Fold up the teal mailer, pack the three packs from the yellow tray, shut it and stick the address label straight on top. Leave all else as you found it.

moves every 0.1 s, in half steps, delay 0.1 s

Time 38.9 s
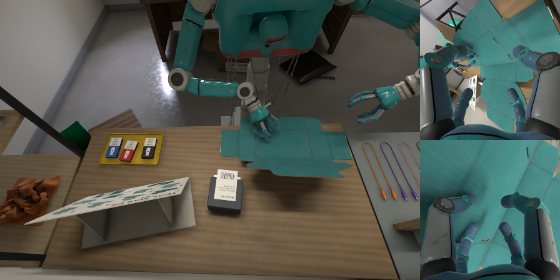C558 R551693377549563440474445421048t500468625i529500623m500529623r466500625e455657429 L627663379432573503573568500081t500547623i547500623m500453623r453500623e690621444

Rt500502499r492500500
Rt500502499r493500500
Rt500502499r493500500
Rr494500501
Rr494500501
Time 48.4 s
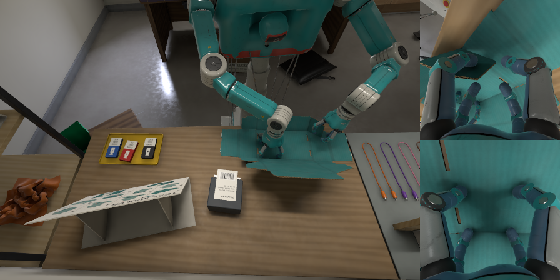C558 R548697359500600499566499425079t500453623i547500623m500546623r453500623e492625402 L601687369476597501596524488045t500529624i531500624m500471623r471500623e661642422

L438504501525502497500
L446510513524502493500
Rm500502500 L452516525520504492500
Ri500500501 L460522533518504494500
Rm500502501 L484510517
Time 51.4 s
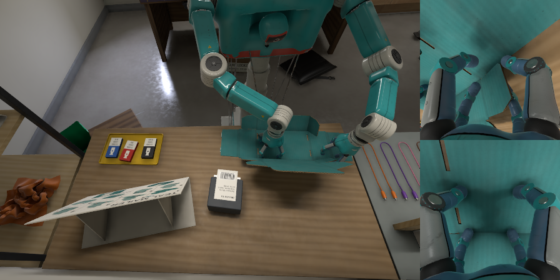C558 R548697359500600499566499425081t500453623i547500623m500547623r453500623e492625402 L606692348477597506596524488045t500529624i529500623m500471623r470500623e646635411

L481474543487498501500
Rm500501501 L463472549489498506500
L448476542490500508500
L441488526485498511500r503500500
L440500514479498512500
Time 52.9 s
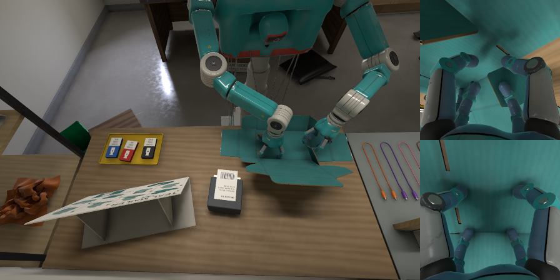C558 R548697359501600499566499425081t500453623i547500623m500547623r453500623e492625402 L591687359469594488595529486045t500529624i529500623m500471623r472500623e654643419

L539498488512502492500
hold
Ri499500501
hold
hold
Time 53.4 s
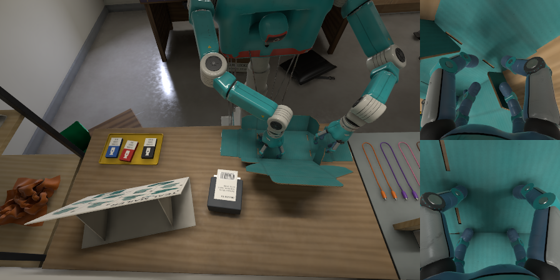C558 R548697359500600499566499425081t500453623i547500623m500547623r453500623e492625402 L600686357474596498596526487045t500529624i529500623m500471623r471500623e655639417

hold
L500502500
hold
hold
Rm500498500
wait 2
L524488501
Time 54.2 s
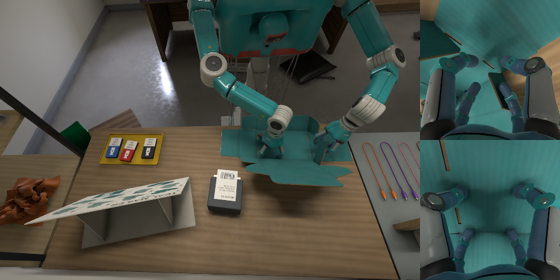C558 R548697359500600499566499425081t500453623i547500623m500547623r453500623e492625402 L600687357474596498596526487045t500529624i529500623m500471623r471500623e655639417

L562474507
L578474510502494498500
Rm500498500 L567488510507484497500
L547500508509476496500
L534506505511470494500
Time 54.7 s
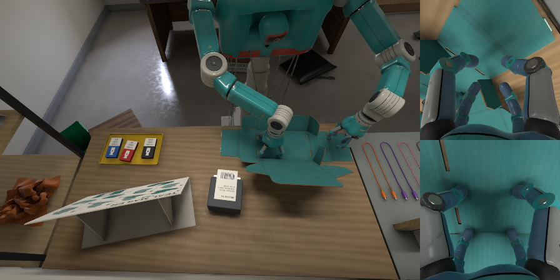C558 R548697359500600499566499425081t500453623i547500623m500547623r453500623e492625402 L613683359475597498597525493045t500529624i529500623m500471623r471500623e664637421

L530510504512468492500
Rm500498500r502500500 L534514505512468492500
L538516506514466493500
L540516506514466493500
L534514505512468492500
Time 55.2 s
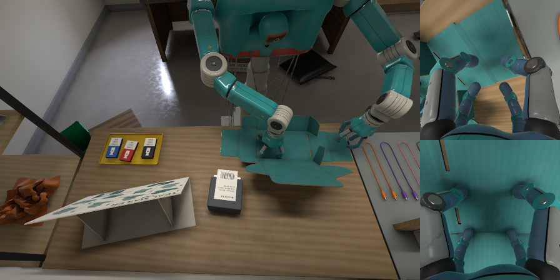C558 R548697359500600499566499425080t500453623i547500623m500547623r453500623e492625402 L623686361481598502595518524045t500529624i529500623m500471623r471500623e666637424

L526512503512468492500
L526520503511470494500
L528530504509476494500
Ri500500501 L525538505507486495500
L516536503502494498500
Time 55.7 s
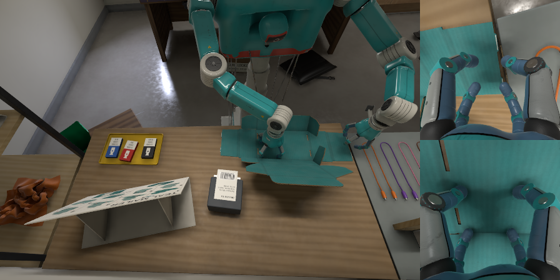C558 R548697359501600500566499425080t500453623i547500623m500547623r453500623e492625402 L631692363486599508586508551045t500529624i529500623m500471623r471500623e667638425

Rr503500501 L506530499
L502524498
L500516500
Rr503500502 Lr499500501
Ri500500501
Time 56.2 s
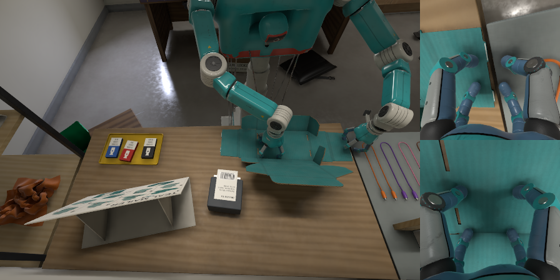C558 R548697359501600499566499425080t500453623i547500623m500547623r453500623e492625402 L634698363486599508584507553044t500529623i529500623m500471623r472500622e666640426

Ri500500501
Ri501500500 Lt500501500r498500502
Rm500501500 L493506503
L485502503r497500502
L479500504
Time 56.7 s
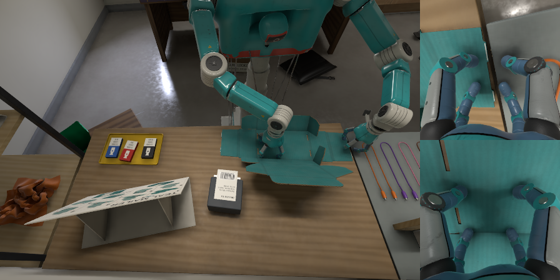C558 R548697359500600499566499425079t500453623i547500623m500545623r453500623e493625402 L634698363487599508584507554045t500529623i529500623m500471623r472500622e666640426

Rr503500501 L481500502r497500502
Rm500502501 L483502503
L483502503
L487502501
Rm500503500
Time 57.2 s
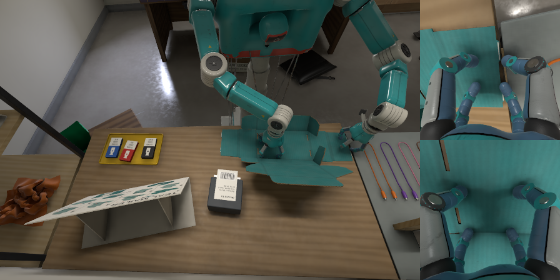C558 R548697359500600499566499425079t500453623i547500623m500545623r453500623e493625402 L630698364487599508584507554045t500530623i529500623m500471623r470500624e665641425

hold
Ri500500501
Rm500503500
Rr503500500 L492502500501502513500r501500500
L492500500500502527500
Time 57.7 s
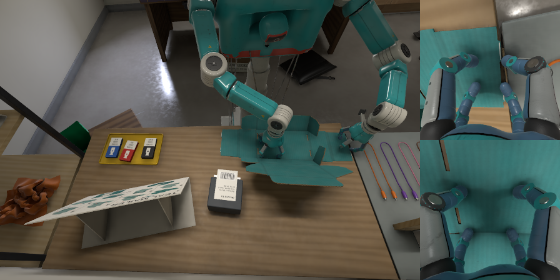C558 R548697359500600499566499425080t500453623i547500623m500546623r453500623e492625402 L629698364487599508584507554045t500530623i529500623m500471623r469500624e665641425

L492498500499502535500
L492496498498502536500
Ri500500502 L492496498496504538500r503500500
Rr503500501 L492494500494504538500
Rm500502501 L491494502489504534500r505500500
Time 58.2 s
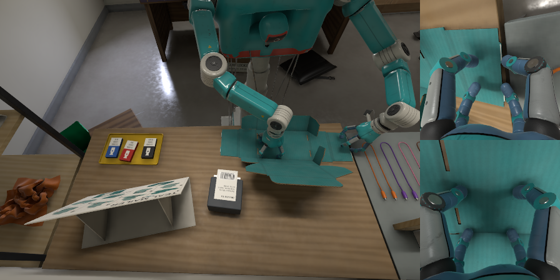C558 R548697359500600499566499425080t500453623i547500623m500547623r453500623e492625402 L630697364461592506579529554045t500529623i529500623m500471623r467500624e668644430

Ri501500501m500502501 L491494502482506529500r507500499
L489494502476502526500r509500498
Ri502500501r504500501 L487494501473494521500t500501500r510500498
L483494503474484515500r511500498
L479496502480474508500r511500498
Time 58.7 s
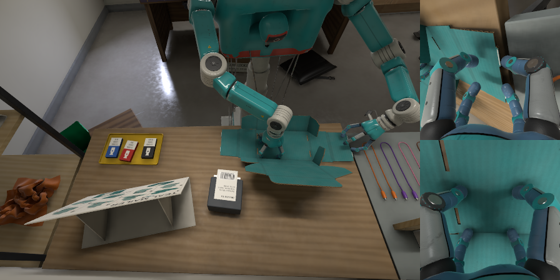C558 R548697359501600500566499424081t500453623i546500623m500547623r453500623e492625402 L630695364442581490569555548045t500529623i529500623m500471623r466500624e672649440

L478498499489468504500r511500498
Ri503500501 L480498496497466504500r512500498
Rm500501501 L485498495499466504500t500501501r512500497
Rm500501501r505500501 L487500495500464502500r512500497
Rm500501500 L486492499506470501500
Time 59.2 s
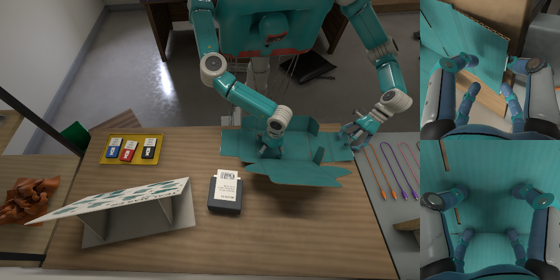C558 R548697359501600499566499425081t500453623i546500623m500547623r453500623e492625402 L628695363447578465551562560046t500530623i529500623m500471623r470500623e674654451

L484478501512482502500
L482468498518496504500t500499500r506500499
Ri504500500r505500500 L482464498526506503500t500498500r504500499
L482468498526512503500
Rm500501500 L487470495520516500500r501500500
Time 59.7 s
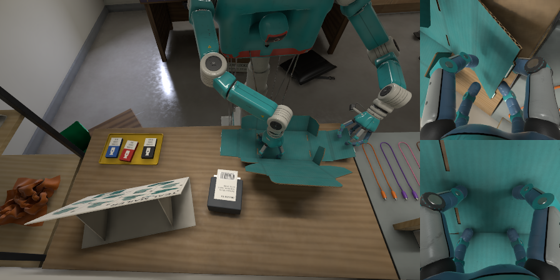C558 R548697359500600499566499425081t500453623i546500623m500547623r453500623e492625402 L626689363451582468542553574046t500530624i529500623m500471623r476500622e674652448

Rm500500501 L489474496518518500500t500499499r499500500
Rm500500501 L489474496516520499500r497500501
L486474499515520497500r496500501
L484472501511518496500r495500501
Ri504500501m500499500 L480472500507518495500r496500501
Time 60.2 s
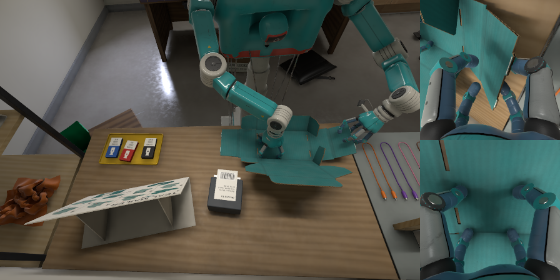C558 R548697359501600499566499425081t500453623i546500623m500547623r453500623e492625402 L622683363449585491554541574045t500529623i529500623m500471623r475500622e671646436

L480470500507518495500
L469462502507516497500
Rt500500499r505500501 L452448504502512498500r499500500
L438444505500508500500
L431448506
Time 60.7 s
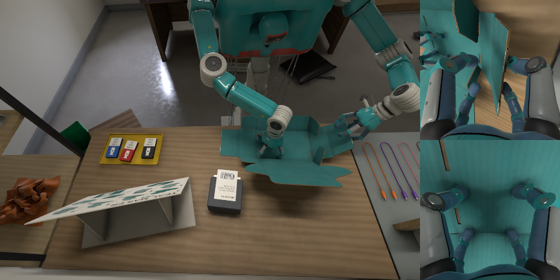C558 R548697359500600499566499425081t500453623i547500623m500547623r453500623e492625402 L614673364451587503566535567045t500529623i529500623m500471623r471500623e667641427

L465474503
Rt500500501i504500501 L519510498
Rm500498501 L554536495
L559546494
L550548494
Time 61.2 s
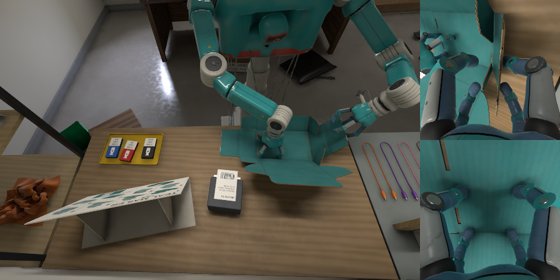C558 R548697359500600499566499425081t500453623i547500623m500547623r454500623e492625402 L611670364451587504567535566045t500529623i529500623m500471623r471500623e666640426

L542548495
L538542496
Rr504500501 L533532497
Rm500498500 L538512496500500492500
L546488493497500483500
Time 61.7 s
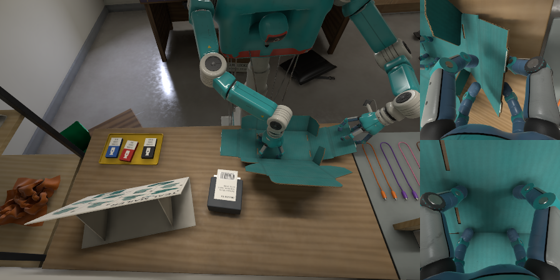C558 R548697359501600499566499425081t500453624i547500623m500547623r454500623e492625402 L622682363450587504567535566045t500529623i529500623m500471623r471500623e669642430

L538482496497500483500
L516490499
hold
hold
R501514506i502500501m500497500 L498492498500500498500t500501500i501500500m500499500r499500500
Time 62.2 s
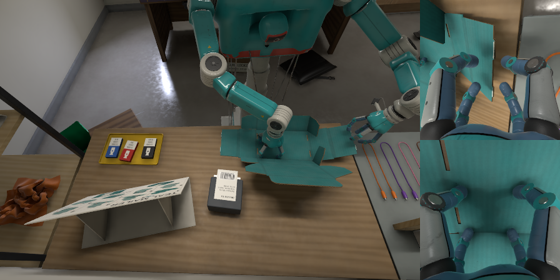C558 R548697359500600499566499425081t500453624i547500623m500547623r454500623e492625402 L629680363459591503570529565044t500529623i529500623m500471623r471500623e671639430

R500498508502498500500t500509500i492500501m500490500r510500500 L493458494499500485500t500510500i509500500m500491500r491500500
R500474510500496500500t500511500i488500500m500488500r512500500 L479426492498500473500t500518500i517500500m500482500r482500500
R500436510498494500500t500512500m500488500r512500500e474462486 L446434497498500469500t500524500i524500500m500476500r476500500
R498406510496492499500t500511500i488500500m500489500r511500500 L415462507498500471500
R494400517498492500500t500508498i489500498m500489498r511500498 L400486510499500477500
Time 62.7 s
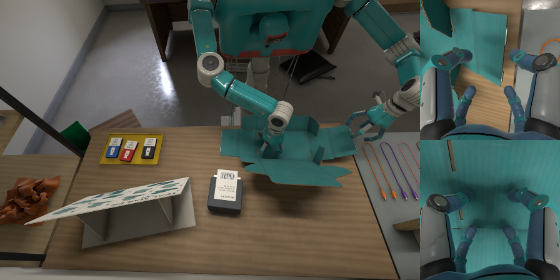C558 R548691361500600499568499427061t500463624i538500623m500537623r463500623e489621400 L624669361474597502574518565075t500545623i543500624m500457624r456500624e669633423

R490406529498490500500t500504500i497500500m500497500r503500500 L396496511499500484500t500503500
R481432541492482498500t500506498i493500498m500493498r507500498 L394500510499500487500e440490457
R470460553488474498500t500513496i483500494m500483494r517500494 L395502513499500487500e440478457
R462482565488470498500t500499500i499500500m500500501r499500500 L399512511499500485500
R456494572488468498500t500496502i504500502r495500502 L404526508499500485500
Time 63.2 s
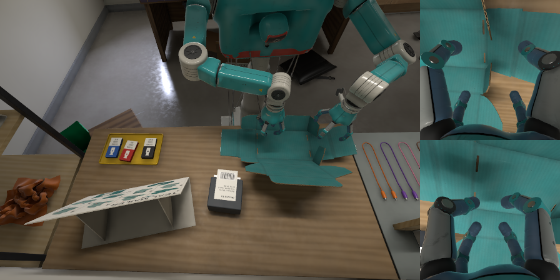C558 R544671369502600492578494438036t500475622i525500621m500524621r476500621e475611398 L597669363491600501576506565096t500555623i555500624m500446623r446500623e653630411

R455498578488466499500e430492514 L422552504498500489500
R455496576488466499500t500497501m500505501e436488515 L442576502497500493500
R464498564488468498500 L467592501499500496500
R472504547486468497500 L484594501
R473516539486466497500 L494574501
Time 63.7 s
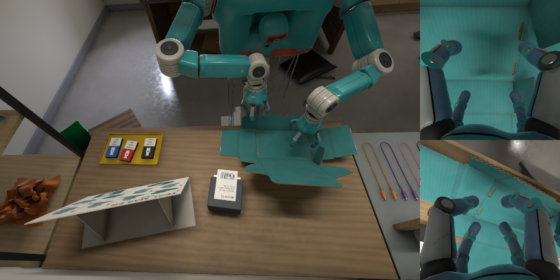C558 R533671388508598482593486465045t500471623i529500623m500529623r471500623e457609401 L578685364500600500576500565096t500555623i555500624m500446623r445500623e635635407

R469530540488468498500 L500550502
R471544533488468498500 L500532502
R475552519488470499500 L500526502
R486534509492482500500 L500514502
R495510503498494500500 L502512502
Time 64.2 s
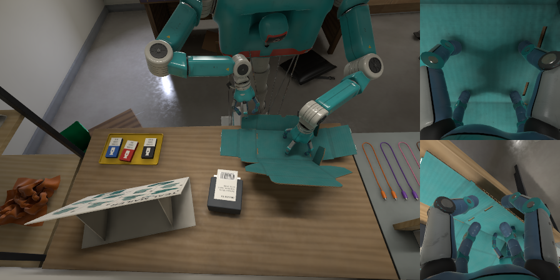C558 R525680396517595473598482497045t500471623i529500623m500529623r471500623e446613407 L577698364500600500576500565096t500555623i555500623m500446623r445500623e632640410

hold
R498500498500500500500
Lm500499500
R500498500
hold
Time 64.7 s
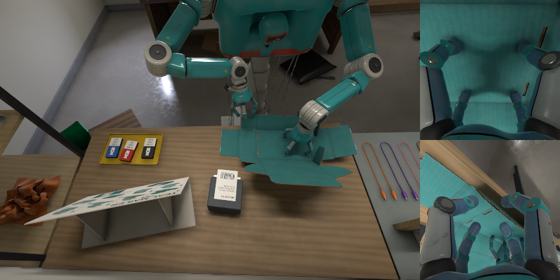C558 R525682396518595473598481500045t500471623i529500623m500529623r471500623e445614408 L577698364500600500576500565096t500555623i555500623m500446623r445500623e632641410

Lr500500501
R500496498
hold
hold
Lm500499500
Lr500500501
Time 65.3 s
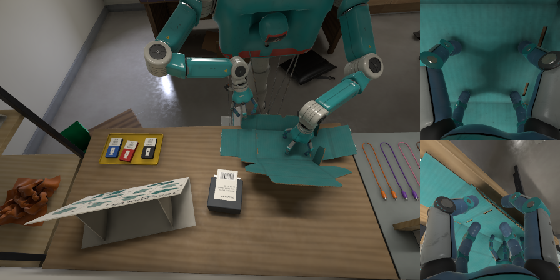C558 R525681396518595473598481500045t500471623i529500623m500529623r471500623e445614408 L577698364500600500576500565096t500555623i555500623m500445623r445500623e632641410

hold
R502510492 L502514502
R503534476 L502518502
R502546470500502500500 L502520500
R500544471 Lm500501500
R496526469507500497500 Li499500501
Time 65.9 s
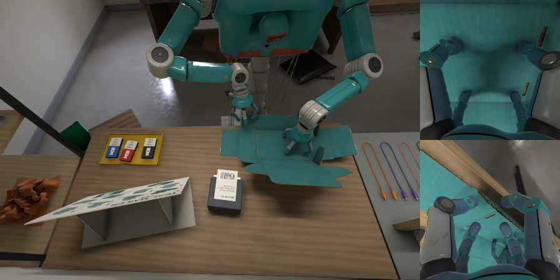C558 R525688392518595473598482499045t500471623i529500623m500529623r471500623e446618408 L577698364500600500576500565096t500555623i555500623m500445623r445500623e632641410

R492502460517498495500
R498482453524496495500
R510474445526496493500
R526474444526496493500
R544474446524498495500i498500499
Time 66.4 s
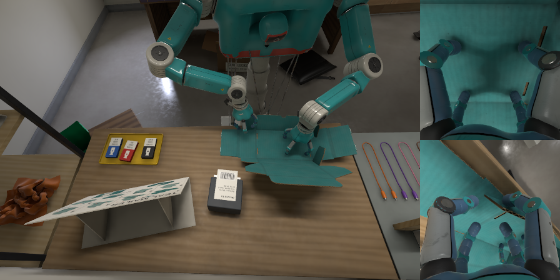C558 R525688382521597488598478498045t500471623i531500624m500529623r471500623e447615407 L577698364500600500576500565096t500555623i555500623m500445623r446500623e632641410

R558482459526498495500 L502520502
R565494475526496495500
R562504489525496497500i498500499e576514481
R557512500524498501500 Li498500501
R552518513522498505500 Lr499500501
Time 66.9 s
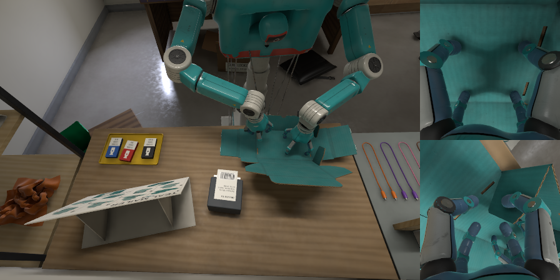C558 R540685374525596512597475495045t500471623i529500623m500529623r471500623e464616401 L577698364500600500576500565096t500555623i555500623m500445623r446500623e632641410

R546524524520498504500i499500500
R521514515
R488492491496500499500 Li498500502
R460478477482502496500i501500501
R445478480475504495500
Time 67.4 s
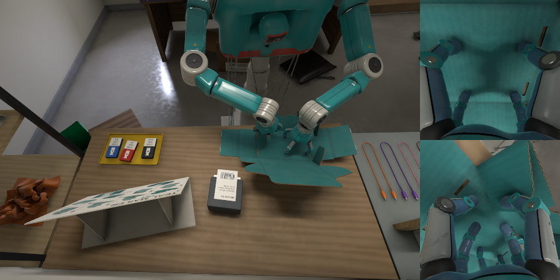C558 R547688376523595523597478494045t500471623i527500622m500529623r471500623e475619400 L577698364500600499576500565096t500555623i555500623m500445623r445500623e632641410

R436484495474504499500i502500501
R431492508473504502500e421470516
R427498505479502502500
R423502488
R427508466
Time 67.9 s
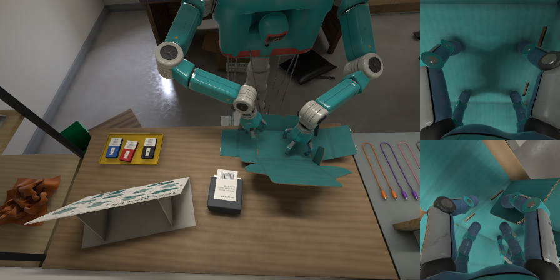C558 R530685375525597500597475497045t500471623i529500623m500529623r471500623e454613403 L577698364500600500576500565096t500555623i555500623m500446623r445500623e632640410

R440512444504500501500
R451516432
R456516429504500499500
R465522431506500499500 Li499500501
R483532435510500500500
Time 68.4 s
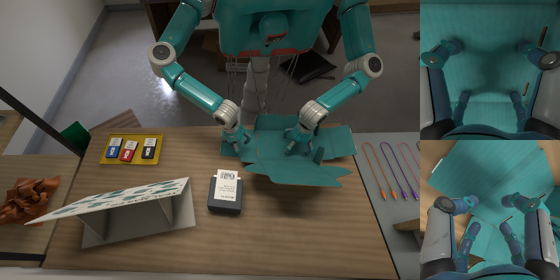C558 R514688360525597501597475496045t500471623i529500623m500529623r471500623e449615406 L577698364500600500576500565096t500555623i555500623m500446623r445500623e632640410

R515530448508498500500
R553514470504498499500
R558496496498500502500e542494486
R530482521491502502500
R511474537487504501500
